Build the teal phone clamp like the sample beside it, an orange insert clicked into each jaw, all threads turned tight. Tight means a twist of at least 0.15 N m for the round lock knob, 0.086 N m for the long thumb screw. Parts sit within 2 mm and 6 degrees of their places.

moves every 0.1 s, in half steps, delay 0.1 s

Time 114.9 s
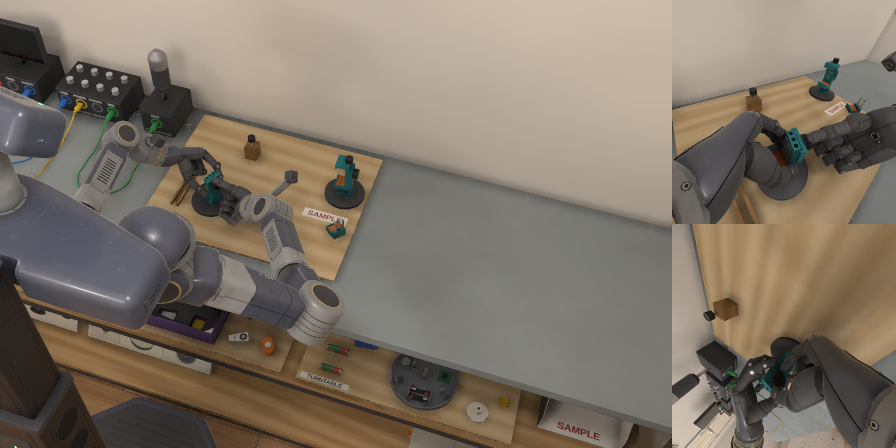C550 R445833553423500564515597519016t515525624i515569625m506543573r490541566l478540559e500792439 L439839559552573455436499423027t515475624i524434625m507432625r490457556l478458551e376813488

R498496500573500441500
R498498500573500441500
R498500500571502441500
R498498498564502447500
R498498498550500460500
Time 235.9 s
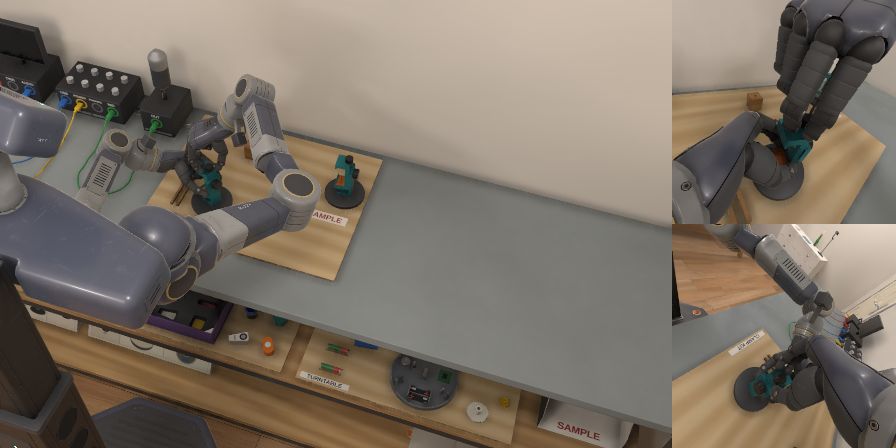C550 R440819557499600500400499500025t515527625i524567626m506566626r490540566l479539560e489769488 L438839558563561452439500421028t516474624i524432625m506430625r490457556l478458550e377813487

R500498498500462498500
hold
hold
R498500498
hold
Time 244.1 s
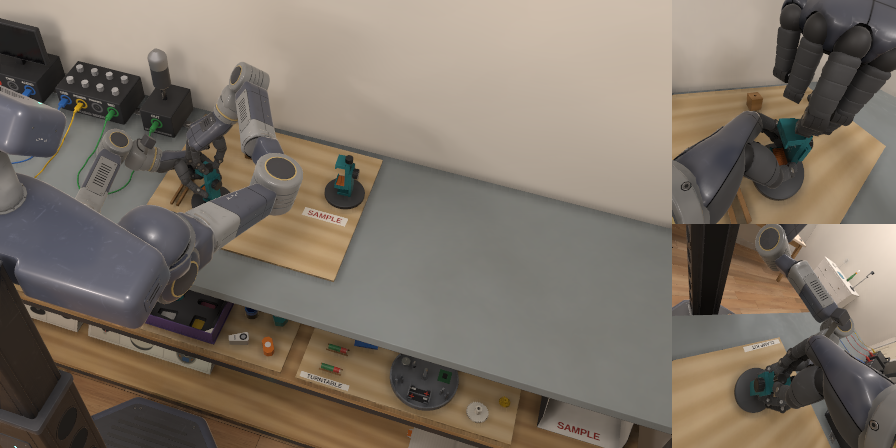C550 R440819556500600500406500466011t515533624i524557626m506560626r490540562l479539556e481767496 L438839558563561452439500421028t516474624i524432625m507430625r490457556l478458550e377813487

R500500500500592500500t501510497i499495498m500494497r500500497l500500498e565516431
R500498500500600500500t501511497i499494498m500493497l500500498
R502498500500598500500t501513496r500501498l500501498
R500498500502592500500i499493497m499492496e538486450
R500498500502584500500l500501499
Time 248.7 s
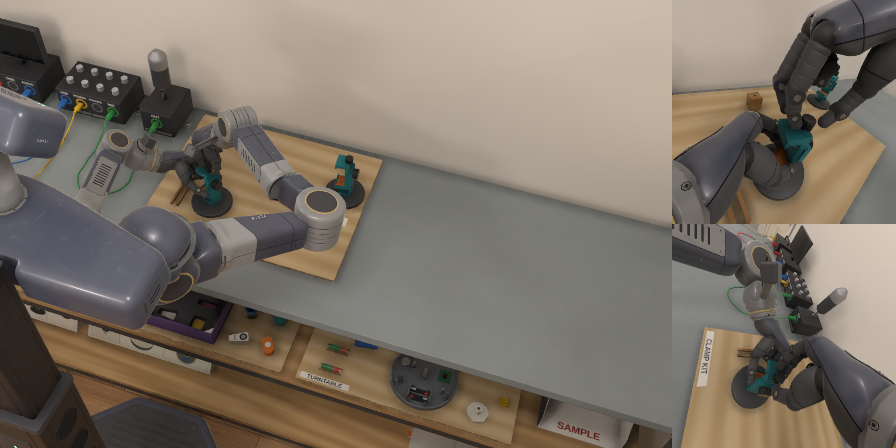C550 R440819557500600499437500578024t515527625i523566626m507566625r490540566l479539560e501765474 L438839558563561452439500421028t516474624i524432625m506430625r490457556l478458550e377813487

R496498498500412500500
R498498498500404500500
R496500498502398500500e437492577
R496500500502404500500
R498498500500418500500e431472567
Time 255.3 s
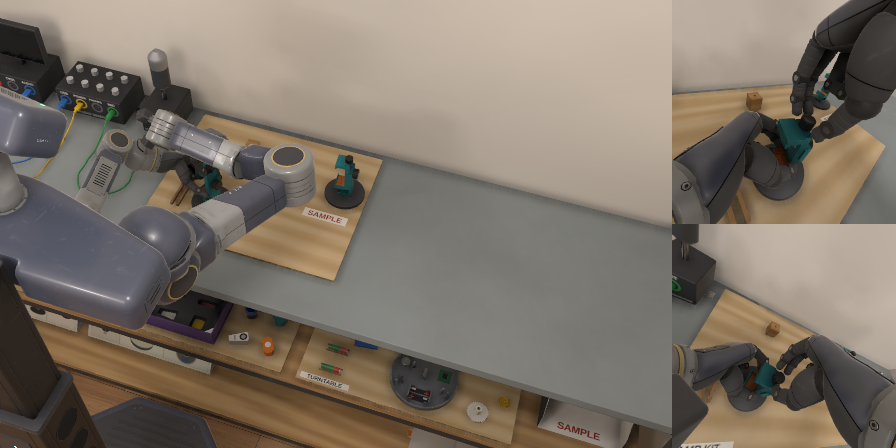C550 R440819556500600499560501580025t515527625i523567626m506566625r490540566l479539559e489755492 L438839558563561452439500421028t515474624i524432625m506430625r490457556l478458550e377813487

R498500498500404502500
R500498500500414502500e538484450
R500498500500424502500e521474469 Le500500502
R498496502500432502500
R498496504502436502500
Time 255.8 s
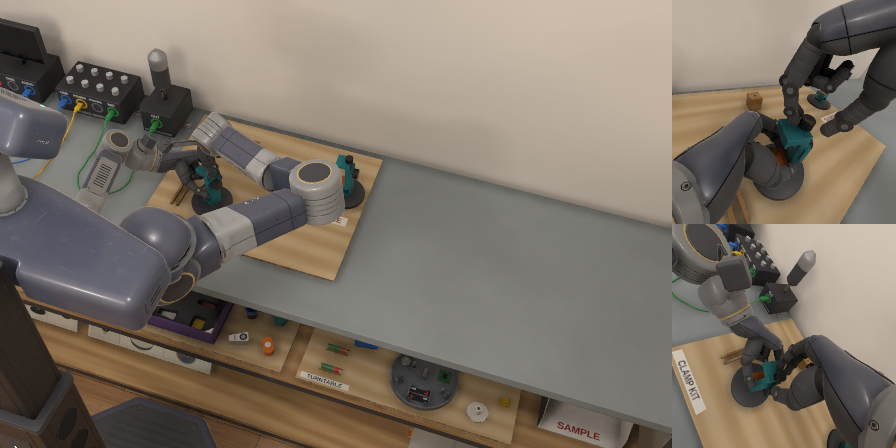C550 R440819556500600499478501597025t515527625i523567626m506566625r490540566l479539559e501750477 L438839558563561452439500421028t515474624i524432625m506430625r490457556l478458550e377813487

R498500502502436500500
R500500500500434500500
R498500498500430500500e486572509
R496498498500420500500e471574525
R496500498500408500500
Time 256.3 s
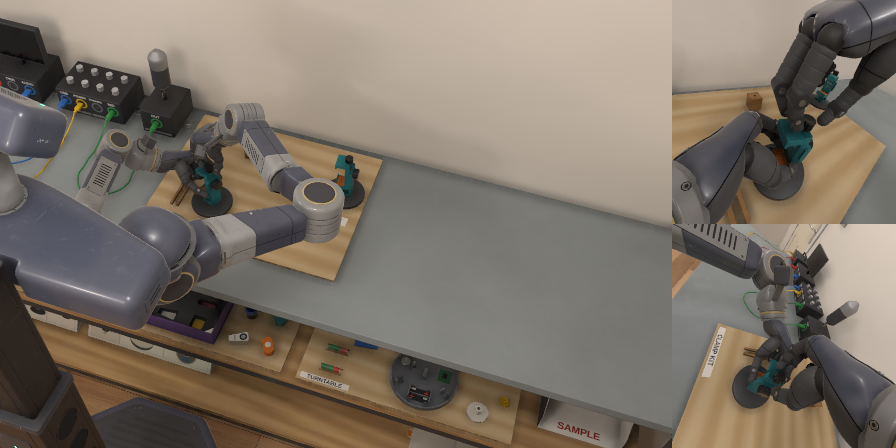C550 R440819556500600499420500560025t515527625i523567626m506566625r490540566l479539559e501761475 L438839558563561452439500421028t515474624i524432625m506430625r490457556l478458550e377813487

R496500500500402500500
R498500500502400500500e435492579
R498500498502408500500
R498498498500424498500
R498498498500450498500e452474544
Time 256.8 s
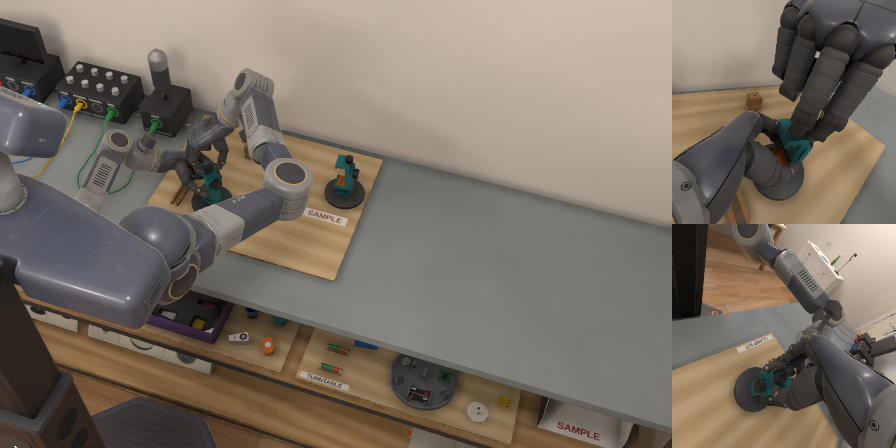C550 R440819556499600500403499475025t515527625i523567626m506566625r490540566l479539559e486766492 L438839558563561452439500421028t515474624i524432625m506430625r490457556l478458550e377813486

R498498498500478500500
hold
R500500498
hold
hold
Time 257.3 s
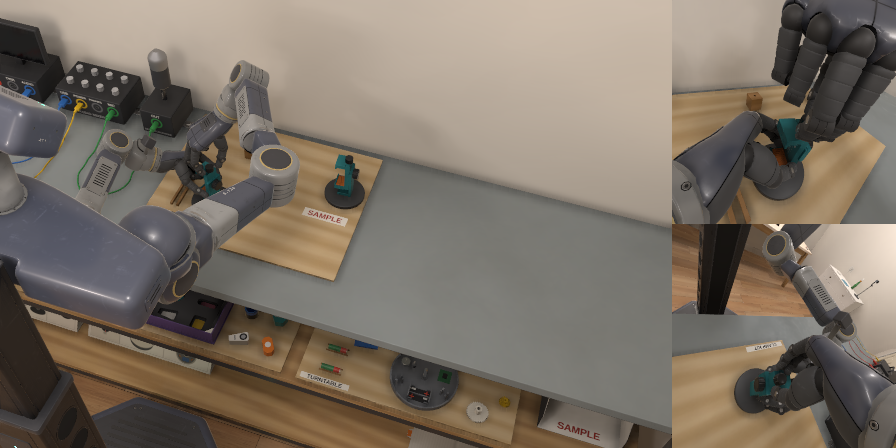C550 R440819556499600499408499460025t515527625i523567626m506566625r490540566l479539559e480762497 L438839558563561452439500421028t515474624i524432625m506430625r490457556l478458550e377813486

Rt500503500i500499500m501499500
Rt500507500i500494500m501495500
Rm500495500
Rt500506500i500494500m500495500
Rt500501500i500494500
Ri500494500m500500499
Rt500505498i500498499m500498499
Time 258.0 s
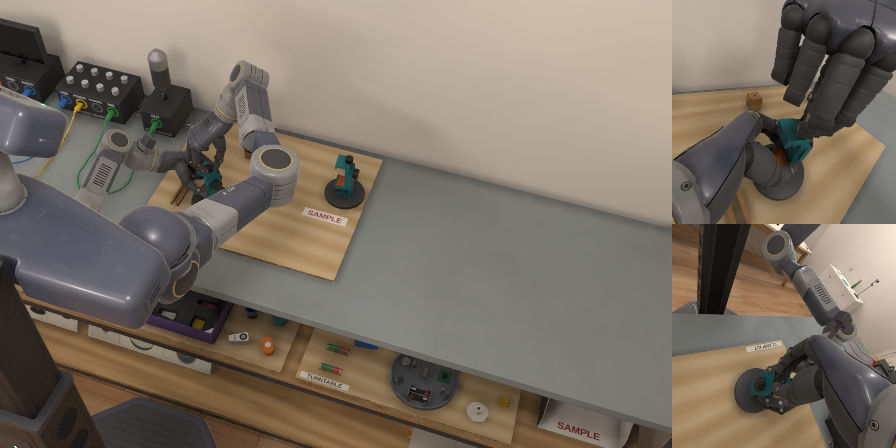C550 R440819556500600499408499460014t515532625i524560626m506562626r490540566l479539559e480762497 L438839558563561452439500421028t515474624i524432625m506430625r490457556l478458550e377813486

Rt501511497i499497498m500496498r500500499
Rt501514496i499496498m499494498r500500497l500500497
Ri499495498
Rr500500497
R498498498500518498500m500494498r500500497l501501498
R498498500500546498500r500500497l501501498
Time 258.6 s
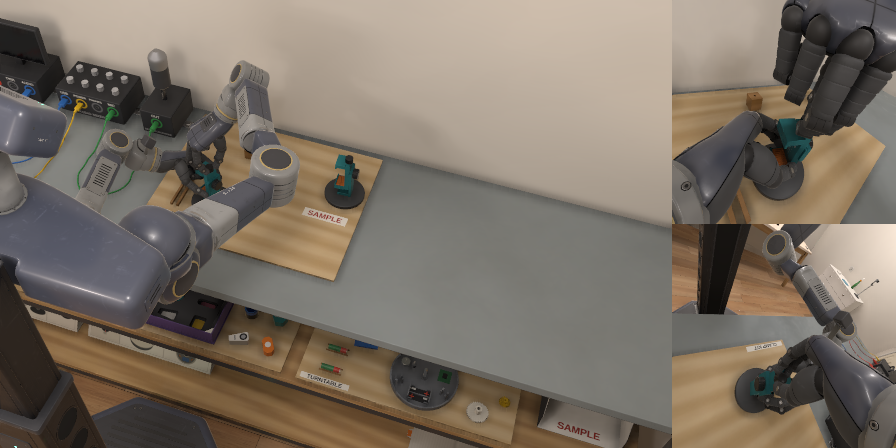C550 R440819556500600499408499460011t515534625i524559625m506561625r490540563l479540556e480763497 L438839558563561452439500421028t515474624i524432625m506430625r490457556l478458550e377813486

R498500498500574500500
R500500498502594500500r500500497l500500498e571512429
R500498500502600500500
R500498500500596500500i499494498r500501497l500500498e551478440
R500500500500588500500t501514496i498492498m500492497l500501498e536454460
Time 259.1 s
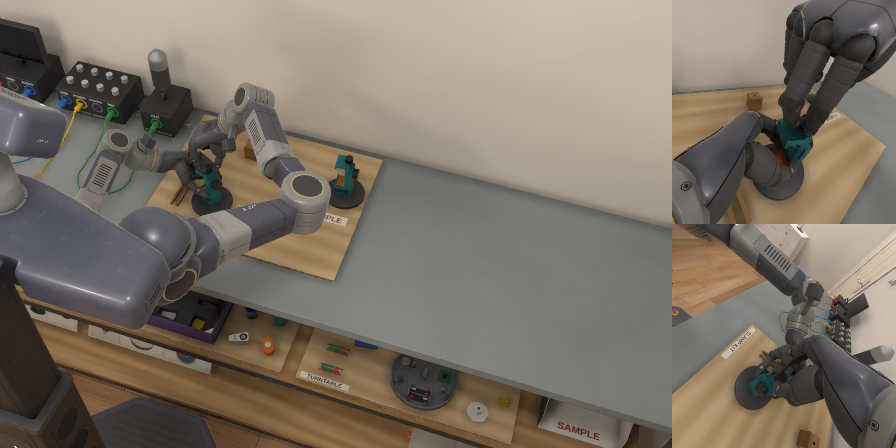C550 R440819556500600500405501530011t515534625i524559625m506561625r490540559l479540553e496765482 L438839558563561452439500421028t515474624i524432625m506430625r490457556l478458550e377813487

R500500500500578500500t501515495i498492497
R500498500500570500500r499501499
R500498502500564500500e500432504
R502498500500562498500r499502499
R502500500500560498500e485444519
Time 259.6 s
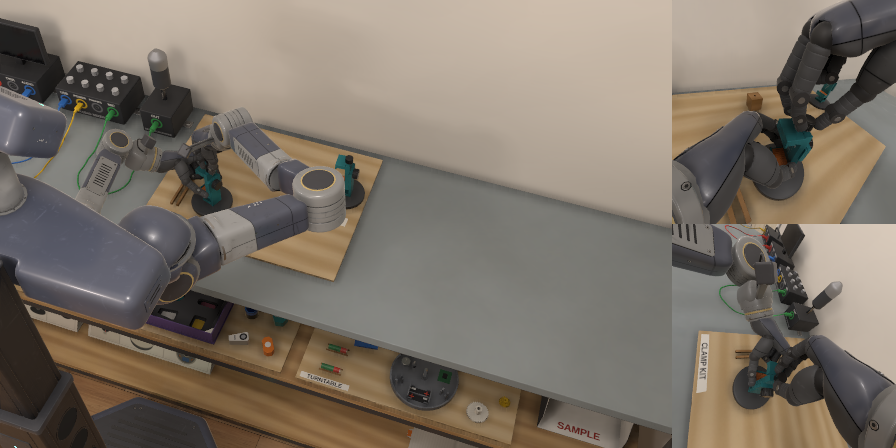C550 R440819556499600499448500586011t515535625i524559625m507561625r490541556l478541551e502750475 L438839558563561452439500421028t515474624i524432625m506430625r490457556l478458550e377813487

R500500500500564498500
R502498500500570498500 Lt500480494
R502498500500576500500
R502498500500588500500e460512552
R502500500500600500500
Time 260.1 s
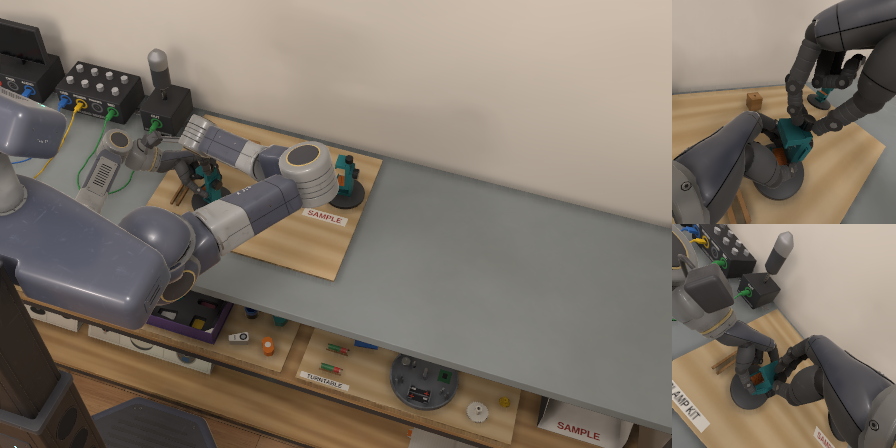C550 R440819556499600499509501600011t516535624i524559625m507561626r490543556l478541551e497744482 L438839558563561452439500421028t516474624i524432625m506430625r490457556l478458550e377813487

R500500500500606498500t500510497i499493498m499494497e429514571
R502498498498608498500
R502498498498606498500t499513496m500494498e424528557
R502498496500602498500t500515495m500494498e424526549
R502498496500588498500t500516495i498493498m500493498
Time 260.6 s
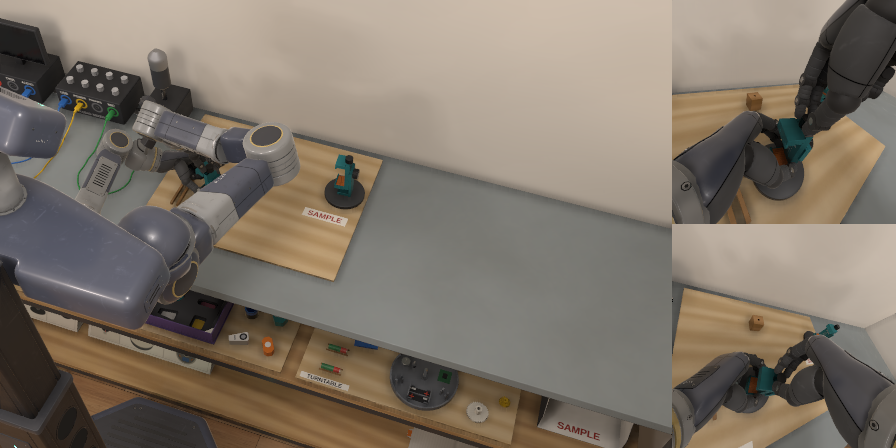C550 R440819557499600500583501555011t516534625i524558625m506560625r490543556l478541551e478750500 L438839558563561452439500421028t516474624i524432625m506430625r490457556l478458550e377813487

R502498494498568498500m500493497
R502498494498538500500
hold
R502498496500500500500
hold
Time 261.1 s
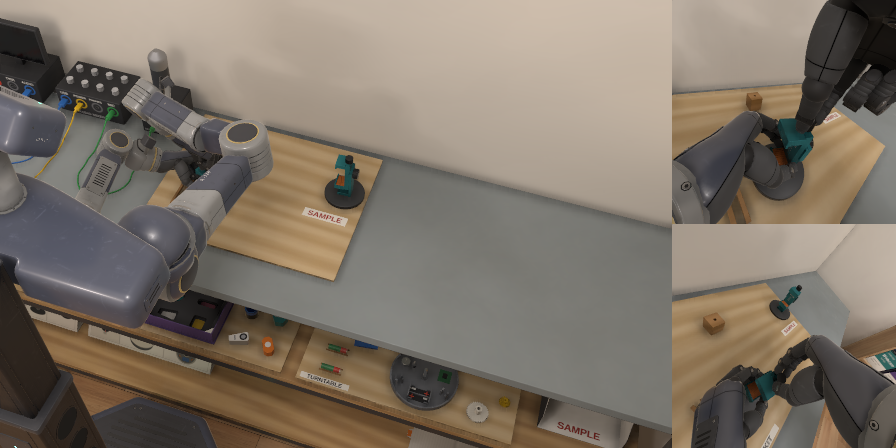C550 R440819557499600500600501496011t516534625i524558626m507560625r490543556l478541551e468754505 L438839558563561451439500421028t516474624i524432625m506430625r490457556l478458550e377813486

Rt500512496i499495498m499495498
Rt500503499i500499499m500499499
Rt500499500i500501500m500501500
Rt500498500i500502500m500503500
Rt499498500i500504500m500504500
Rt499497499i500505500m500505500
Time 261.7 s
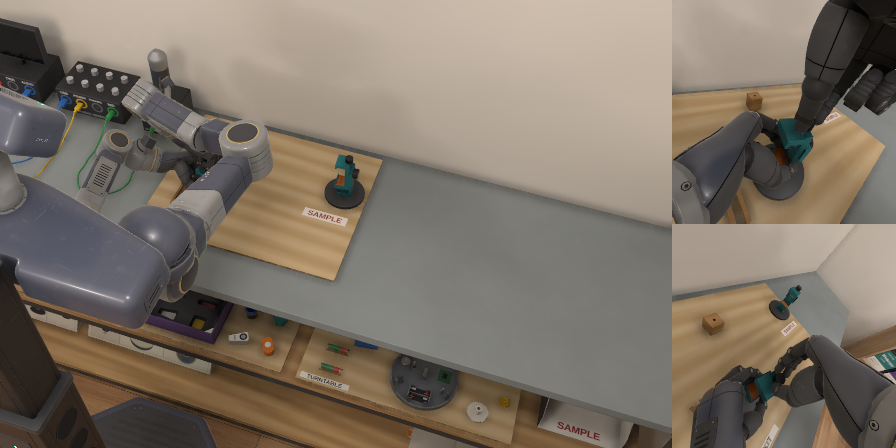C550 R440819557500600500600500496015t516531625i524560626m507561625r490543556l478541551e468754505 L438839558563561452439500421028t516474624i524432625m506430625r490457556l478458550e377813486

R498500498t499496499i500506500r500498503l501498503
Rr500498506l500498505
Rt500499500r500499504l500498504
Rr500500502
R498500498500492500500t500501500r500500502l501500502
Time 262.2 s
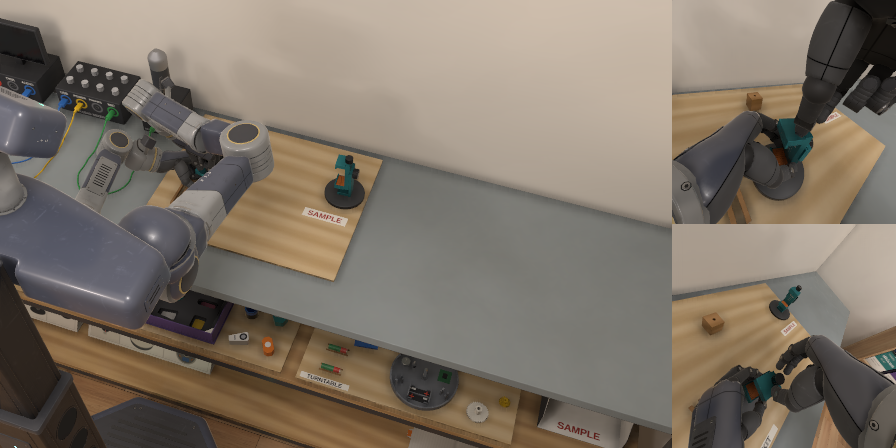C550 R440819556500600500600500497025t515526624i524566625m507566625r490541561l478539555e468754505 L438839558563561452439500421028t516474624i524432625m506430625r490457556l478458550e377813486

R500500500500468500500e520484491
R500498500500440500500r500500502
R500498498500416500500r500500502l500500502e559472467
R500500498500400500500r500500502
R500498498500394500500r500500502l500500502e576474445
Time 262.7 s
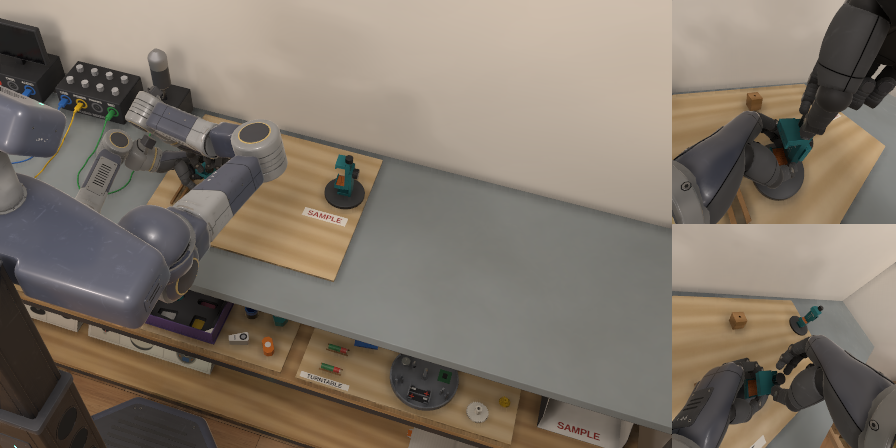C550 R440819557500600500592501539025t515527624i524567625m507566625r490541564l479539558e476750501 L438839558563561452439500421028t516474624i524432625m506430625r490457556l478458550e377813486

R498498498500394502500
R498500498500394502500e571486431
R498498500502398502500e559482433
R498498500502412502500e540478448
R498498498500426500500e522474465
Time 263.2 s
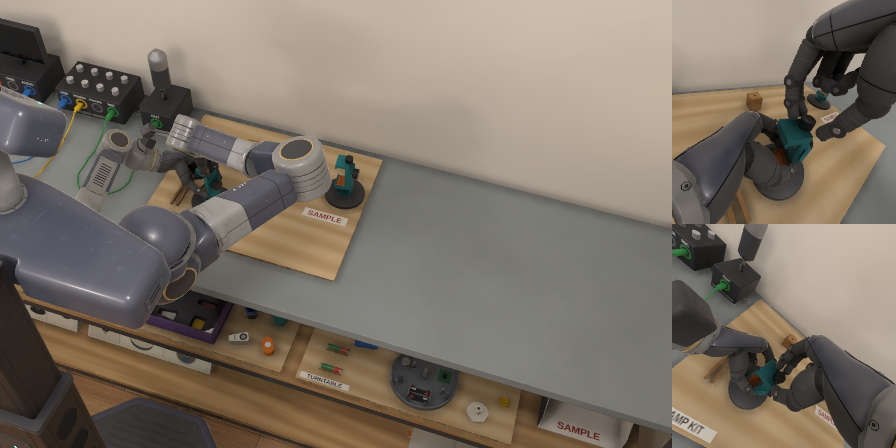C550 R440819556500600499516501599025t515527624i524567625m507566625r490541565l478539560e496744484 L438839558563561452439500421028t516474624i524432625m506430625r490457556l478458550e377813487

R500498500500434500500
R500498502502438502500
R500498502502442502500
R500498502500442500500
R498500500500438500500e508586492
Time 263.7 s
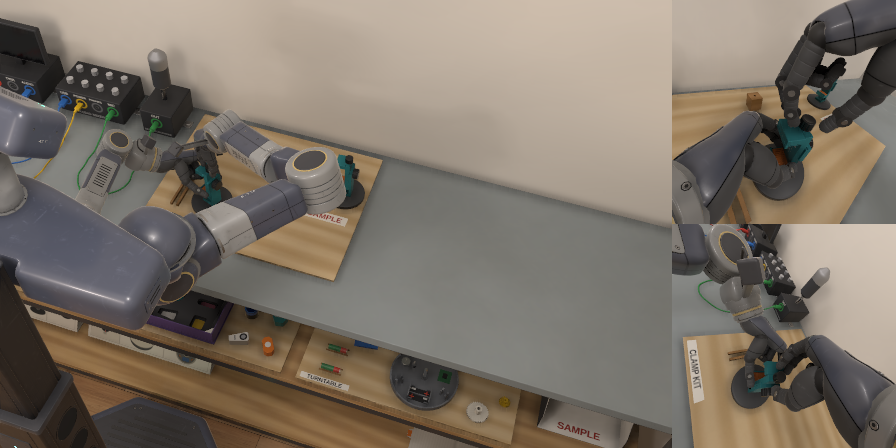C550 R440819556500600499459500591025t515527624i524567625m507566625r490541565l478539560e501744477 L438839558563561452439500421028t516474624i524432625m506430625r490457556l478458550e377813487

R496500498500434500500e496600500
R498500498500422498500e475600519
R498500498500408498500
R498500498500400500500
R496500500502396500500
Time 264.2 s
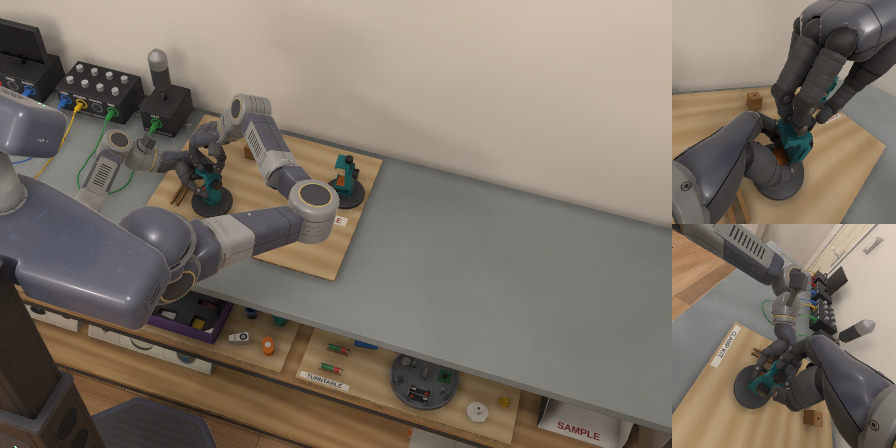C550 R440819556500600499408501538025t515527624i524567625m507566625r490541565l478539560e497766480 L438839558563561452439500421028t516474624i524432625m506430625r490457556l478458550e377813487

R496500498500404500500
R498498498500420500500e431476567
R498496498500450498500
R500498498500480498500
hold
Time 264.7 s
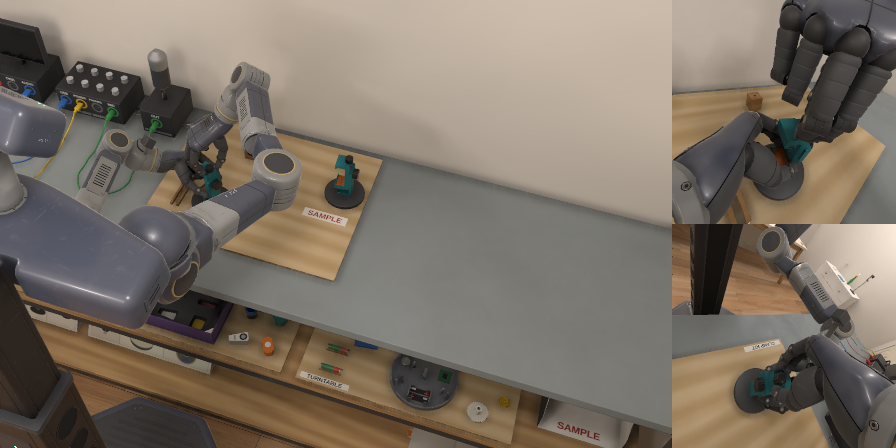C550 R440819557499600499407499464025t515527624i524567625m507566625r490541565l478539560e481764497 L438839558563561452439500421028t516474624i524432625m506430625r490457556l478458550e377813486

hold
hold
Rt500501500i500498500m500498500
Rt500505500i500495500m500495500
Ri500495500m500495500
Rt500504500i500495500m500495500
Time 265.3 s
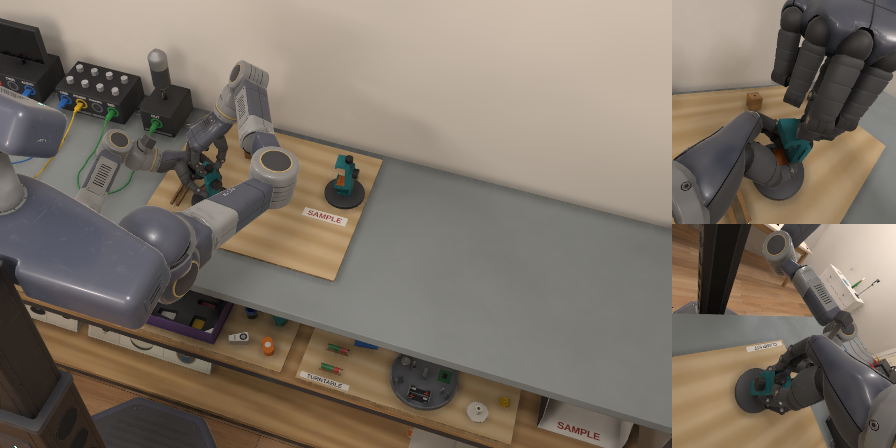C550 R440819556500600499408500460019t515530624i524563625m507563625r490541565l478539560e480764497 L438839558563561452439500421028t516474624i524432625m506430625r490457556l478458550e377813486

Rt500504500i500495500m500497500
Rt499500500i500495500m500500499
Ri500494500m500500499
Rt500503499i499498499m500497499
Rt501509498i499497499m499494499r500500499l501500499 Lt498480494
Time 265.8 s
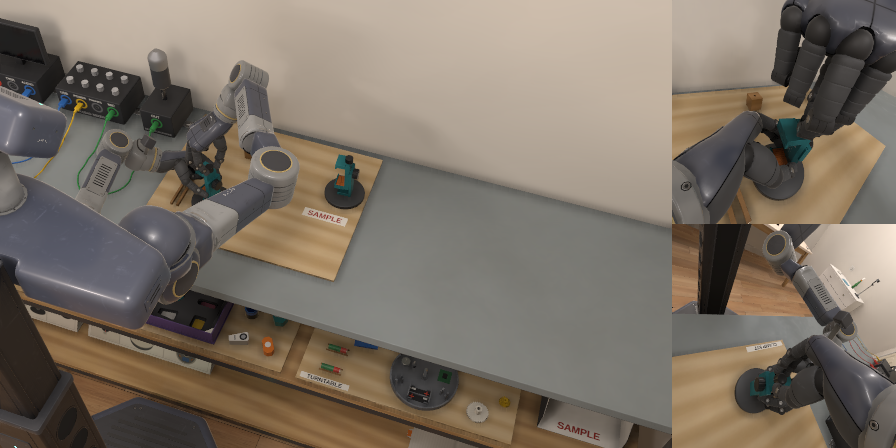C550 R440819556500600499408500460014t515531625i525558626m507562625r490541565l478539560e480764497 L438839558563561452439500421028t516474624i524432625m506430625r490457556l478458550e377813486

Rt501512497i498496498m499493498r500500497l501500497
hold
Ri499495498r500500497l501500497
Rr500500497l501501497
R498498500502520500500
R498498498502548500500r500501497l500500498
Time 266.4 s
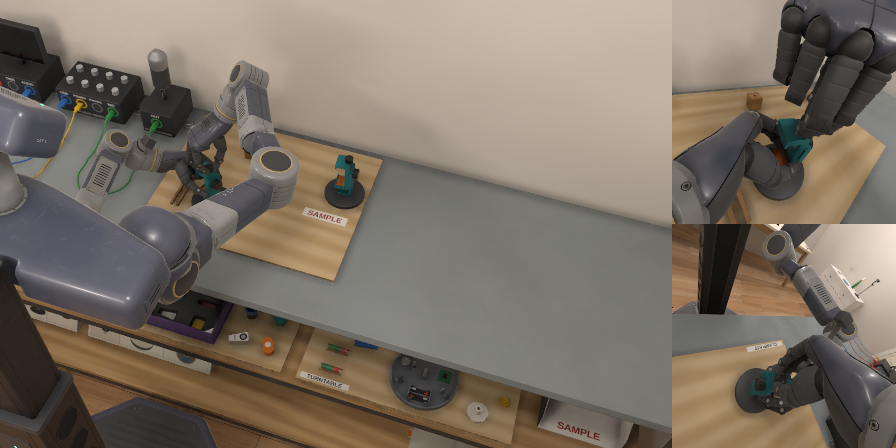C550 R440819556500600499408500460011t515533624i524558625m506561626r490541562l479539556e480764497 L438839558563561452439500421028t515474624i524432625m506430625r490457556l478458550e377813487

R500500498500572500500l500500498
R500500500500588500500e563512433
R500498500500596498500t501512496i499494498m500493497r500501497l500501498
R502498500500598500500t501513496i498493498m500492497e551492438
R502500500500590500500i498492497
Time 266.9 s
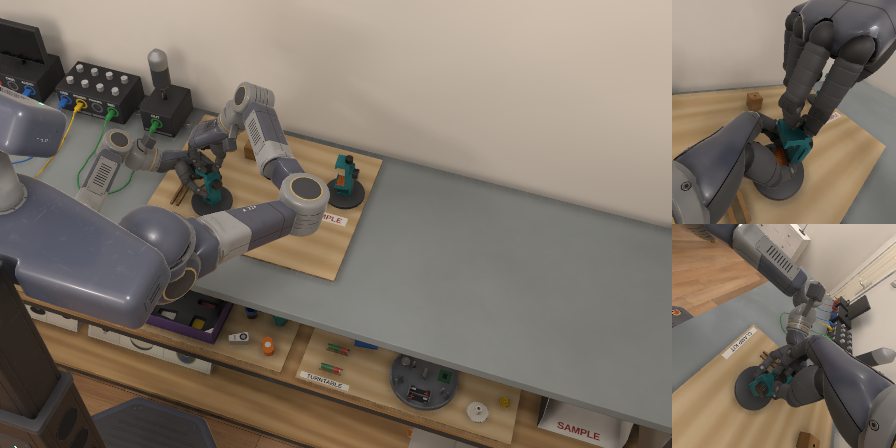C550 R440819556501600499404501528011t516534624i524558625m506561626r490542558l479540553e495767482 L438839558563561452439500421028t515474624i524432625m506430625r490457556l478458550e377813487

R502498500500580500500t500513496r500501499l500501499
R502498500502574500500m500491496e519458481
R502500500502572498500e510466494
R502498500500570498500
R502498500500572498500
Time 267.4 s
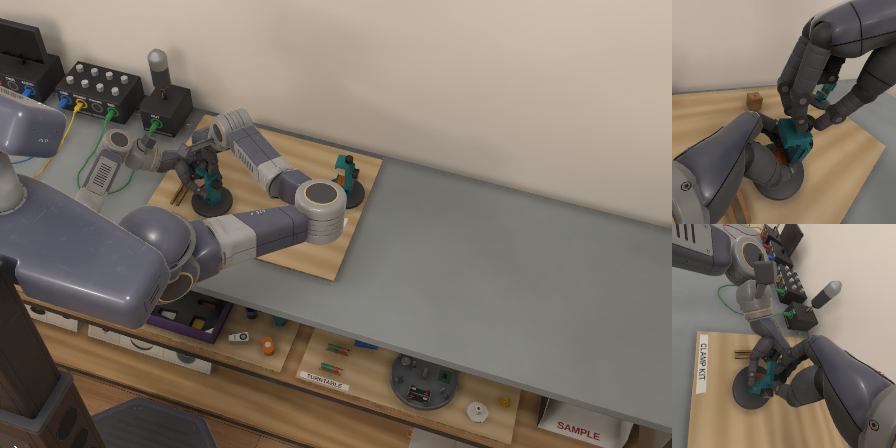C550 R440819556499600500450500587010t516534624i524558625m507561626r490543556l478542551e502760474 L438839558563561452439500421028t515474624i524432625m506430625r490457556l478458550e377813487

R502498500500574498500
R504498498500580498500
R504500498500590498500e462510552
R502500500500598498500
R502500500498602498500e431514573
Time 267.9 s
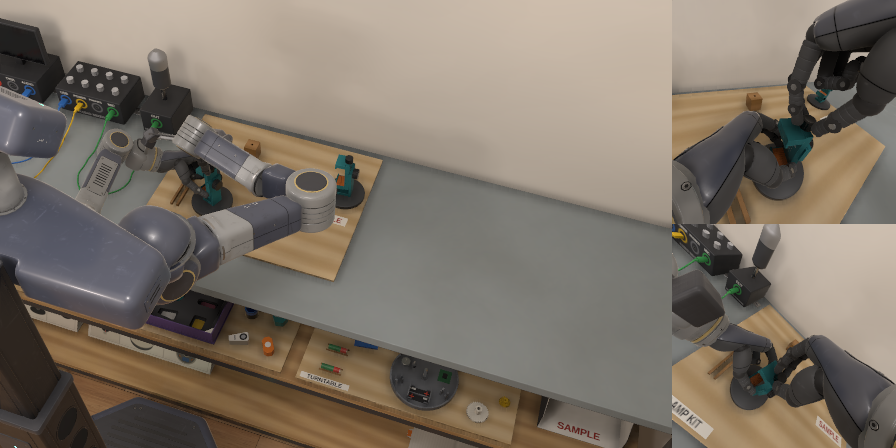C550 R440819556499600500522500597010t516534624i524558625m507561626r490543556l478542551e497760482 L439839558563561452439500421028t515474624i524432625m506430625r490457556l478458550e377813487

R502498498498602498500t499512496i498493497m499493497
R502498498500600498500t499514495m499492497e423514561
R502498496500592498500
R502498494498578498500m500493497e440502539
R502498494498556498500e457486528
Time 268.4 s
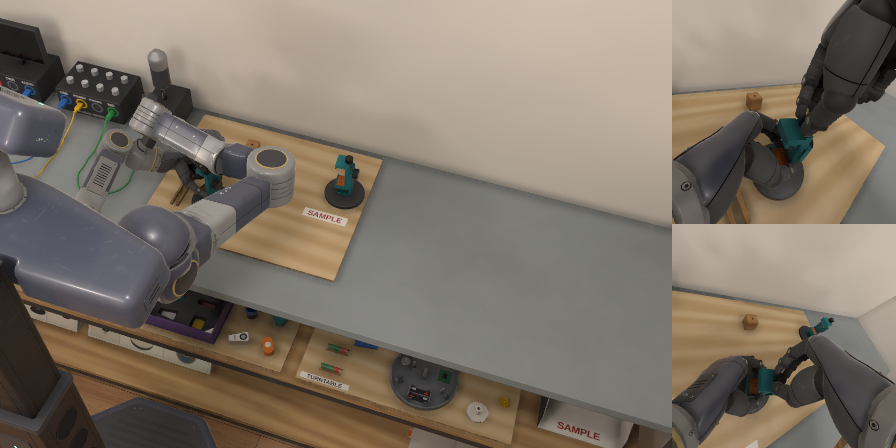C550 R440819557499600501592501539010t516533624i524557625m506560625r490543556l478542551e478765499 L438839558563561451439500421028t515474624i524432625m506430625r490457556l478458550e377813487

R502498496500526500500
R502498496500506500500
hold
hold
Rt499508498i499496499m500496499
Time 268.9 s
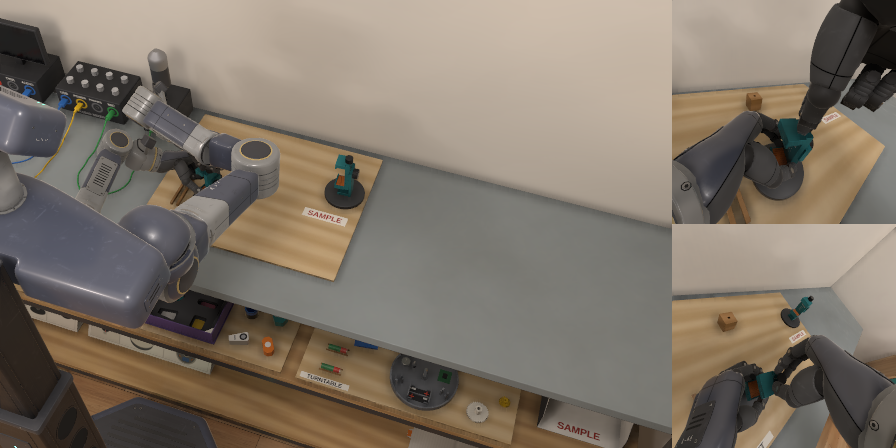C550 R440819557500600501599500514011t516533624i524558625m507560625r490543556l478542551e472763502 L438839558563561452439500421028t515474624i524432625m506430625r490457556l478458550e377813486

Rt500501500i500499500m500499500
Rt500499500i500501500m500501500
Rt500498500i500503500m500503500
Rt499497500i500504500m500504500 Lt500480494
Rt499496500i500506500m500506500r500499502l500499501
